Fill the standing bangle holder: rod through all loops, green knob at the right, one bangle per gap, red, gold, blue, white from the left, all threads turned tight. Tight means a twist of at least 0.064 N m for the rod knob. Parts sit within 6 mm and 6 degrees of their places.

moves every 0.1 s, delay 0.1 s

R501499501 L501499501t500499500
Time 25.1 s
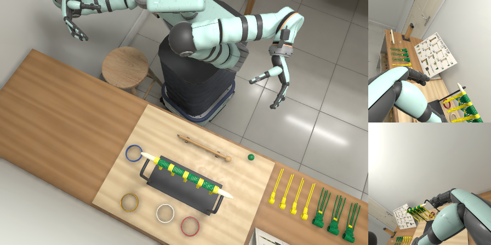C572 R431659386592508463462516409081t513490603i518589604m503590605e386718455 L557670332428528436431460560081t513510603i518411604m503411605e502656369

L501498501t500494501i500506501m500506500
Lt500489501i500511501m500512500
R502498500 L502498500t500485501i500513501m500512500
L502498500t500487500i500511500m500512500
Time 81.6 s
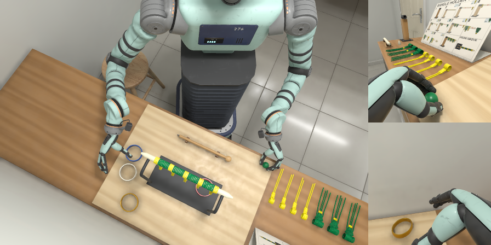C572 R440733293538566435417493444081t513489603i518588605m504590605e431738401 L583764294454570446424501565020t513476605i517446606m504441606e625748395

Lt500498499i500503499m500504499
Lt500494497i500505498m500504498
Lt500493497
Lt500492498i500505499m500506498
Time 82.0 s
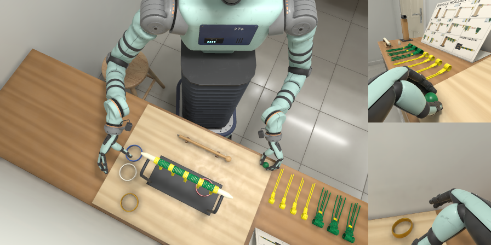C572 R440733293538566435417493444081t513489603i518588605m504590605e431738401 L583764294454570446424501565017t513475604i518448605m504442606e625748395

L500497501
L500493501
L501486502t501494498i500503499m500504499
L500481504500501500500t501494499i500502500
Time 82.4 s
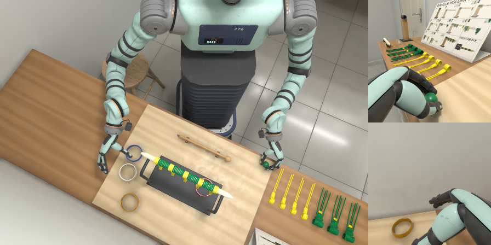C572 R440733293538566435417493444081t513489603i518588605m504590605e431738401 L582762294454570446424500565016t513475604i518449605m504443605e625748395

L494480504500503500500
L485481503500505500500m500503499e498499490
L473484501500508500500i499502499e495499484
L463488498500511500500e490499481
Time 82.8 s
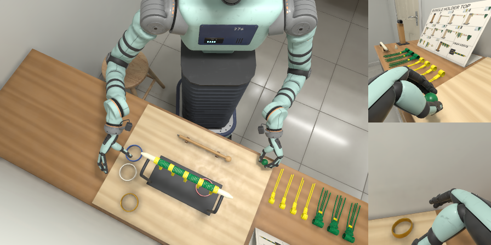C572 R440733293538566435417493444081t513489603i518588605m504590605e431738401 L578755296451571449428500569017t513475604i518449606m504443605e624748393

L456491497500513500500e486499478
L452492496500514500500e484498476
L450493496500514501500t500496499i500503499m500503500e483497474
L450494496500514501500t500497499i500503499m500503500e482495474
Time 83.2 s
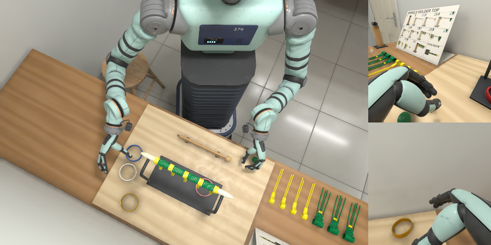C572 R440733292538566435417493444081t513489603i518588605m504590605e431738401 L557751294442571460443500582009t514470603i517451605m504446605e618748384

L451494495500514500500t499504501i501498501m500500501e481493474
L451493496500514500500t499501500i500499500m500499500e480492473
L451495499500514501500t499504501i500496501m500501500e481492476
L452497503500514501500e481492479
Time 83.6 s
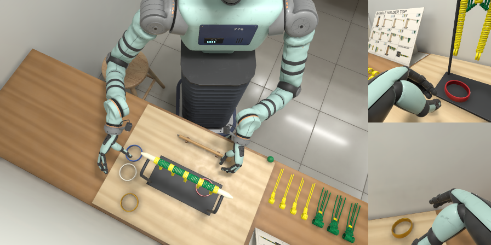C572 R440733293538566435417493444081t513489603i518588605m504590605e431738401 L534749292435571473461500592009t513471603i517451605m504447605e609745372

L453498510500514500500e484491482
L455501515500514500500e490488479
L456503520500514501500e491488480
L457505523500514501500e491486480
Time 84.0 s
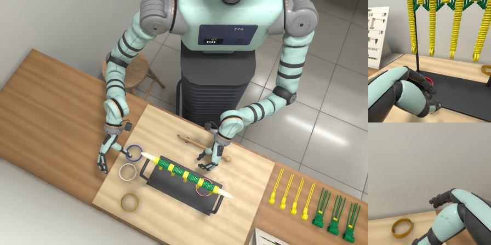C572 R440733293538566435417493444081t513489603i518588605m504590605e431738401 L513750297431571486481500598012t513473604i517448605m504449605e602741363

L457505524500514501500e487487482
L457506524500514500500e480491488
L457507524500514500500e476493492
L459507523501513501500e476492493
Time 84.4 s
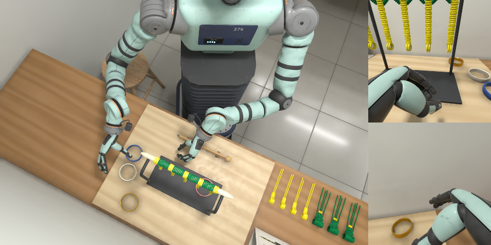C572 R440733292538566435417493444081t513489603i518588605m504590605e431738401 L493753308430571501502501600012t513473604i517448605m504449605e595737356

L466508519501511501500
L474511515500509500500
L484513510500506500500
L492514505
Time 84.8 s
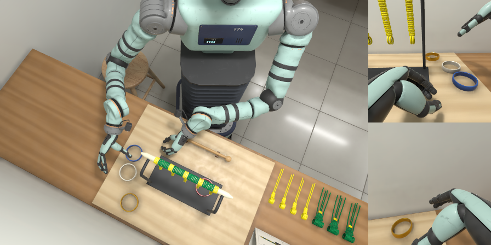C572 R440733293538566435417493444081t513489603i518588605m504590605e431738401 L479758315431571512517500599012t513473604i517448605m504449605e586734354

L498512503500501501500
L500509502
L501506501
L501503501
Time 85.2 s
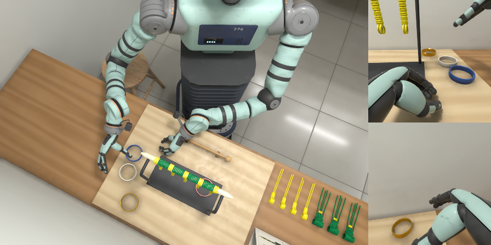C572 R440733293538566435417493444081t513489603i518588605m504590605e431738401 L478764316430570513519500598012t513473604i517448605m504449605e584735356

hold
hold
hold
L501495501t500505500i500495500m499494500
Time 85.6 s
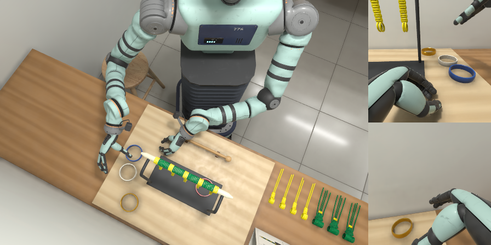C572 R440733293538566435417493444081t513489603i518588605m504590605e431738401 L478764316430570513519500598012t513473604i517448605m504449605e584735356

L501491501m499493500
L502485500m500495500
L503479501499500499500e503494492
L508477501497500498500m500501500
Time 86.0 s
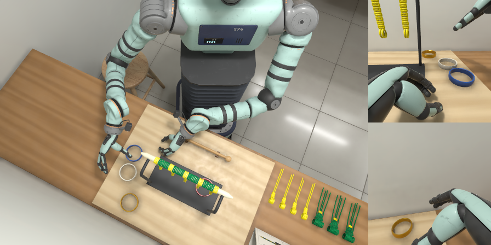C572 R440733292538566435417493444081t513489603i518588605m504590605e431738401 L478760316430571513518500598022t513477604i517444605m503443605e584735356

L514478501494500496500
L521482501491500494500
L527486501489500493500
L531489501488500492500
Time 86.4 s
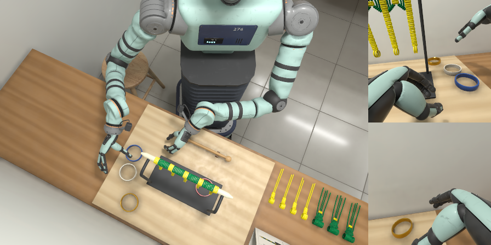C572 R440733292538566435417493444081t513489603i518588605m504590605e431738401 L485752316436576505519509598022t513478604i517443605m503444605e589734353

L533490501487500491500e525498497
L534491501486500490500
L534492501486501490500
L534492500486501490500
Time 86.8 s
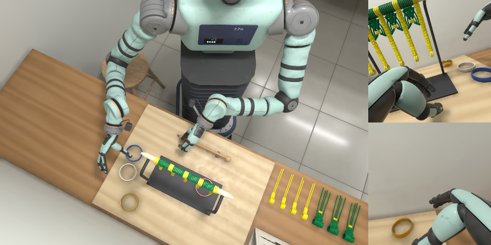C572 R440733293538566435417493444081t513489603i518588605m504590605e431738401 L498749316445583491521524595022t513478604i517443605m503444605e599734353

L534492500486500490500e526496500
L534492501486500490500e526495500
L534492501486500490500e527495502
L534492501486500490500e527494503
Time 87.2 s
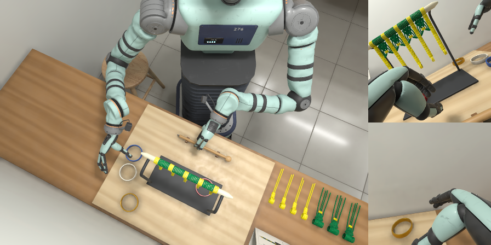C572 R440733293538566435417493444081t513489603i518588605m504590605e431738401 L513746315458587473526540588022t513478604i517443605m503444605e611732353

L534493501486500491500e527492503
L531494501487500491500e525492503
L525494501490500493500e520493503
L518496500493500495500e515494503
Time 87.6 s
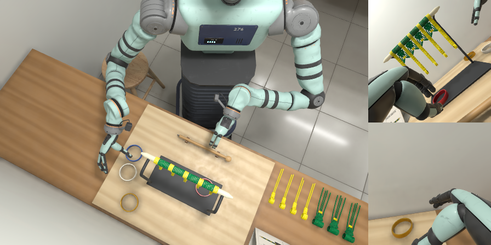C572 R440733293538566435417493444081t513489603i518588605m504590605e431738401 L528743315470584455533553578022t513478604i517443605m503444605e623729355

L512497500495500496500e509496502
L506498501e504498501
Le501499500
hold
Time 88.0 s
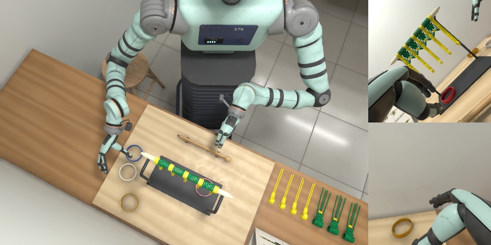C572 R440733293538566435417493444081t513489603i518588605m504590605e431738401 L534742314475582449536557574022t513478604i517443605m503444605e628728356

hold
L504499501501499499500
L509499501504499498500
L515499500507498496500
L520499500509497494500
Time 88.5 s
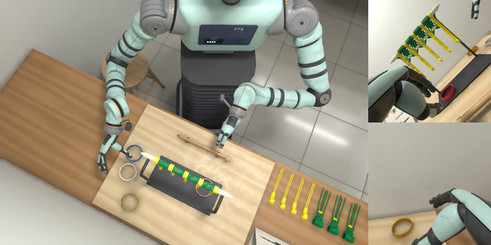C572 R440733293538566435417493444081t513489603i518588605m504590605e431738401 L535742314477584451536554576022t513478604i517443605m503444605e629727356

L525500500512497493500e513487497
L529500500514497492500e515483495
L530500500514496491500e514483496
L530501500515496491500e513483496
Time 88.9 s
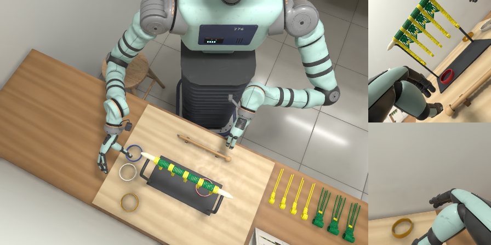C572 R440733293538566435417493444081t513489603i518588605m504590605e431738401 L546743314488593466538536585022t513478604i517443605m503444605e635722356

L530501499515496491500e513482495
L530501499515496491500e512481495
L530500499515496491500
L530501499515496491500
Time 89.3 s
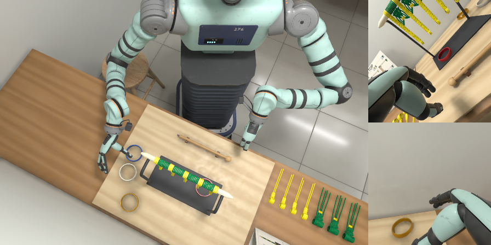C572 R440733293538566435417493444081t513489603i518588605m504590605e431739401 L560744315502599487535511593022t513478604i517443605m503444605e641714354

L530501499515496491500
L529501500514497491500
L526501500513497492500
L522501500511497493500
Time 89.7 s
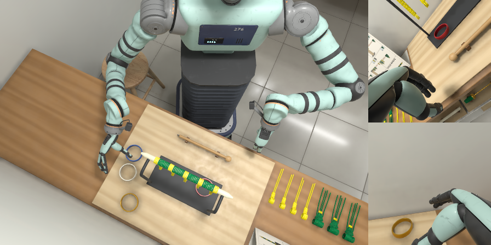C572 R440733293538566435417493444081t513489603i518588605m504590605e431738401 L573745315515598510530486594022t513478604i517443605m503444605e646706353

L516500500508498495500
L511499500505499497500
L505499500502499498500
hold
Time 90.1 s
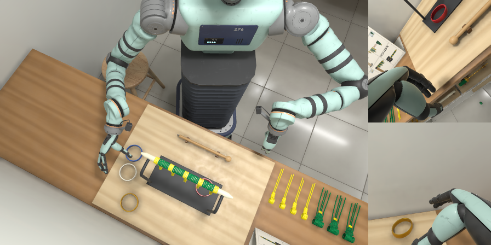C572 R440733292538566435417493444081t513489603i518588605m504590605e431738401 L581746315522595523526472592022t513478604i517443605m503444605e648701353

L500499501
hold
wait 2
L498499500501500502500t500506500i500494500m500493500
L496500499501500505500t500511500i500489500m500489500
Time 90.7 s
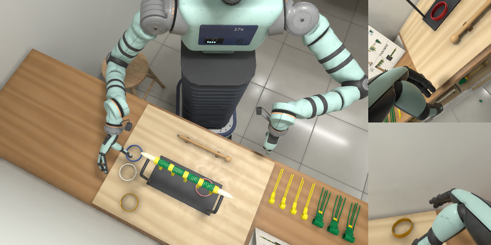C572 R440733293538566435417493444081t513489603i518588605m504590605e431738401 L581746315523595523525471592022t513478604i517443605m503444605e647701353

L493501497501500509500
L491501494501500512500
L488501493501500515500
L486502492502500518500
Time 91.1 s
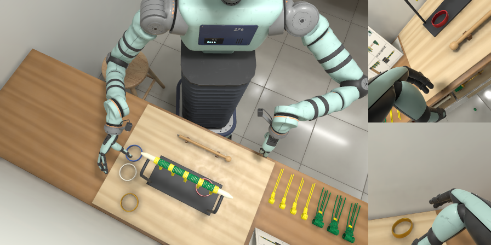C572 R440733293538566435417493444081t513489603i518588605m504590605e431738401 L579747314513596525528472592041t513487604i517433605m503434605e648703354

L486503491502500519500
L485504491502500519500
L485504492502500519500
L485503492502500519500
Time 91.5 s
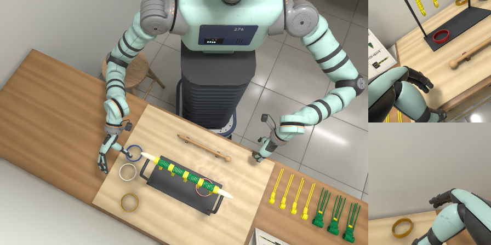C572 R440733293538566435417493444081t513489603i518588605m504590605e431738401 L571748309485594529535478591043t513489604i517432605m503433605e648710358

L485504492502500519500
L485504491502499518500
L485504491502499518500e487523508
L485504492502500519500
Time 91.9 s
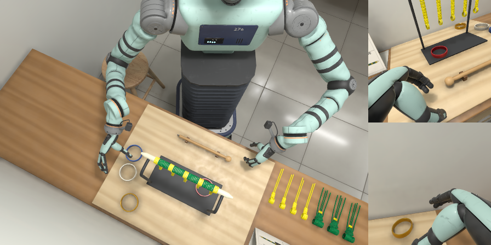C572 R440733293538566435417493444081t513489603i518588605m504590605e431738401 L564750305462587532540484590043t513489604i517432605m503433605e645718362

L484504492502500519500
L484505492501499518500
L486504493501499516500
L489503494502500514500
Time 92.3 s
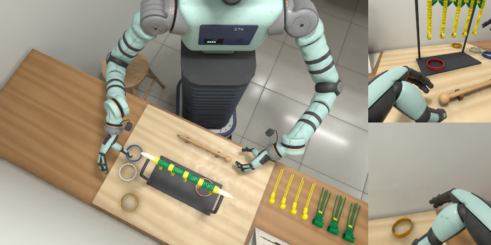C572 R440733293538566435417493444081t513489603i518588605m504590605e431738401 L556752301439572535543493590043t513489604i517432605m503433605e638727364

L492501496501500510500
L494501498500499506500
L497500500500500503500
L500499501500500501500
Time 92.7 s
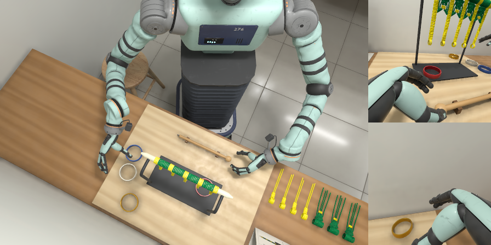C572 R440733292538566435417493444081t513489603i518588605m504590605e431738401 L551753298427559536544499590043t513489604i517432605m503433605e633732365

hold
hold
L499500502t500498500i500502500m500502500
L497502503t500495500i500503500m500501500
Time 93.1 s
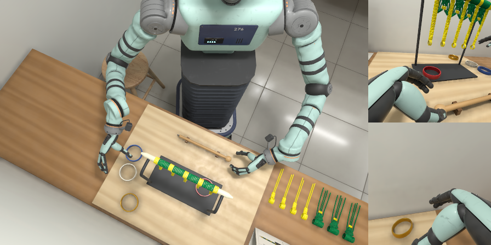C572 R440733293538566435417493444081t513489603i518588605m504590605e431738401 L551753298426557536544500590043t513489604i517432605m503433605e632732366

L494505504t500499500i500502500
L492507505
L492509505
L493510505
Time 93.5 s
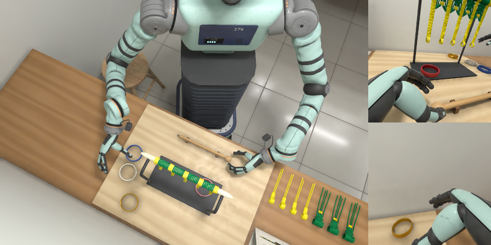C572 R440733293538566435417493444081t513489603i518588605m504590605e431738401 L548756300426557536544500590040t513486604i517435605m503434605e631734366

L495509504
L497508503
L499507502
L501506501
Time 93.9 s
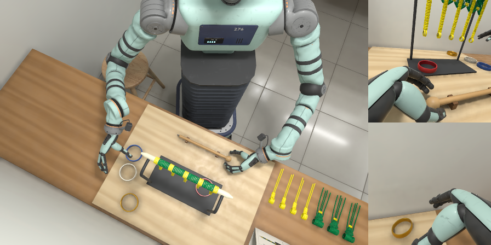C572 R440733293538566435417493444081t513489603i518588605m504590605e431738401 L546761301426557536544500590040t513487604i517435605m503434605e628736367

L501503501
L500501501
L500500501
hold
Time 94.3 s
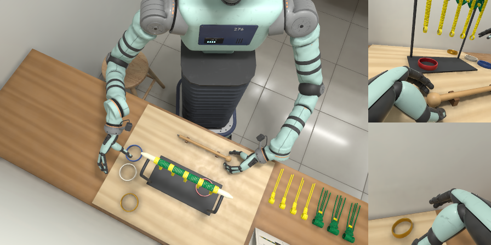C572 R440733293538566435417493444081t513489603i518588605m504590605e431738401 L546763301426557536544500590040t513487604i517435605m503434605e628737368

hold
Lt500498500i500503500m500502500
Lt500492500i500508500m500508500
Lt500488500i500512500m500511500
Lt500489500i500511500m500511500
Lt500492500i500506500m500505500
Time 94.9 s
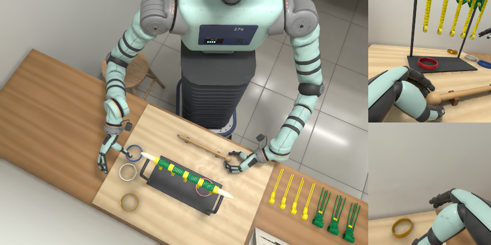C572 R440733293538566435417493444081t513489603i518588605m504590605e431738401 L546763301426557536544500590027t513481604i517442605m503441605e628737368

Lt500503500i500501499m500504500
Lt501494498i500506498m500501499
Lt502484495i500511496m501504498
Lt502477492i500515495m501505497
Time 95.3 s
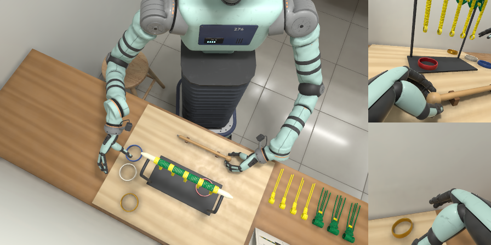C572 R440733293538566435417493444081t513489603i518588605m504590605e431738401 L546763301426557536544500590020t513479605i517446605m503446605e628737368

hold
Li499515495m500507498
hold
hold
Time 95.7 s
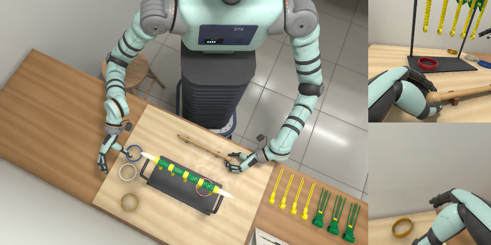C572 R440733293538566435417493444081t513489603i518588605m504590605e431738401 L546763301426557536544500590017t513476604i519447605m504446604e628737368

L501497501
L501496501
L500494501
L500492501
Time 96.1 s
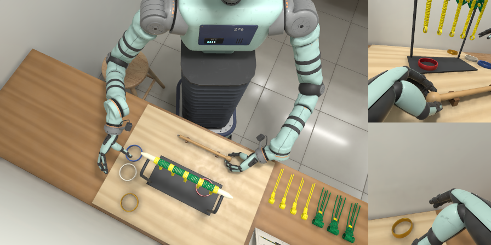C572 R440733292538566435417493444081t513489603i518588605m504590605e431738401 L546763301426557536543500590016t513476604i519447605m503446605e628737368

L501489501
L501486501
L500486501
L500487501
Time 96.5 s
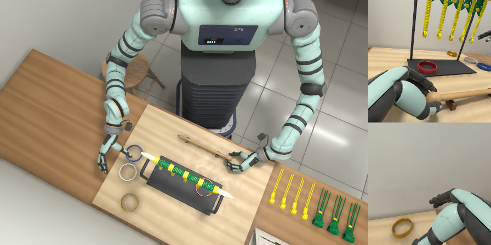C572 R440733292538566435417493444081t513489603i518588605m504590605e431738401 L546758301426558536543500590016t513476604i519447605m503446605e630735367

L501490501
L501492501
hold
hold
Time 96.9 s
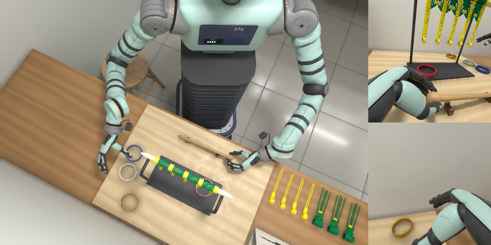C572 R440733293538566435417493444081t513489603i518588605m504590605e431738401 L546755301426558536543500590016t513476604i519448605m503446605e631734366

hold
L499496501499500499500
L499493502498500497500
L498489503496501495500
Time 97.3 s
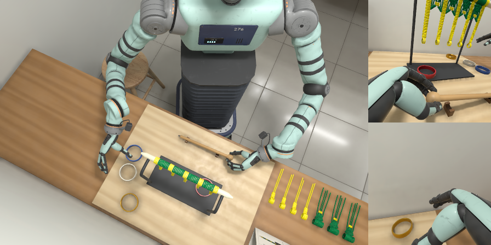C572 R440733292538566435417493444081t513489603i518588605m504590605e431738401 L546754301427558535543500590016t513476604i519448605m503446605e631733366

L496485504493501493500
L494481505490502492500t503480493
L492478505488503491500
L491477506488503492500
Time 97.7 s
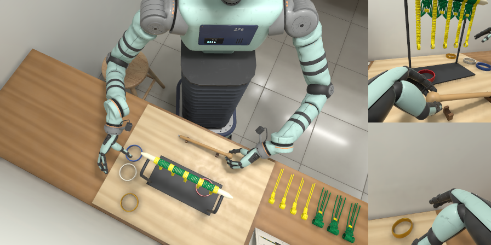C572 R440733292538566435417493444081t513489603i518588605m504590605e431738401 L544750302432567531544504590016t513476604i519448605m503446605e633730363

L491475507487504492500
L489474508487505492500e496494490
L488475508487505493500e493495489
L487476508487505493500
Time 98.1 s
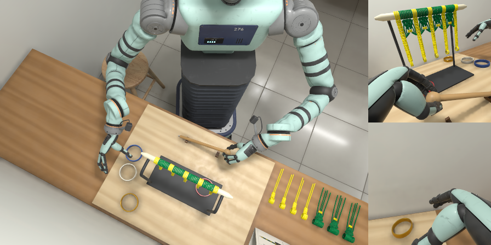C572 R440733292538566435417493444081t513489603i518588605m504590605e431738401 L540739304445581518551516584016t513476604i519448605m503446605e633727359

L486477509487506492500
L485477509488506492500
L484478510488506492500
L483479511488507492500
